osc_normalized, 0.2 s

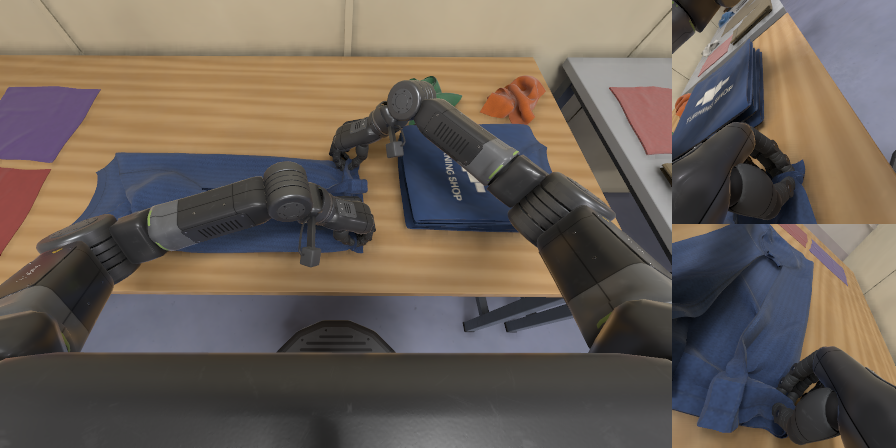R 527 -31 818, 1 2 -100, 16 99 2, 2, tips 16 43 122, 21 60 125, 3 60 125, -13 55 122, -27 57 109. L 325 -35 817, 1 -2 -100, -18 98 -2, 0, tips 16 -45 121, 21 -58 125, 5 -59 124, -13 -55 122, -28 -57 110. Base. Head 0 60. Camera 73 0 1374, 47 0 -88, 0 -100 0

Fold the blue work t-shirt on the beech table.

[0.013, -0.007, 0.068, 0.000, 0.000, 0.000, 0.99, 0.000, 0.000, 0.000, 0.000, 0.000, 0.000, 0.004, -0.002, 0.006, 0.000, 0.000, 0.000, 0.000, 0.000, 0.000, 0.006, -0.003, 0.070, 0.000, 0.000, 0.000, 1.00, 0.000, 0.000, 0.000, 0.000, 0.000, 0.000, 0.000, 0.000, 0.000, 0.000, 0.000, 0.000, 0.000, 0.000, 0.000, 0.000, 0.000, 0.000, 0.000, 0.000]
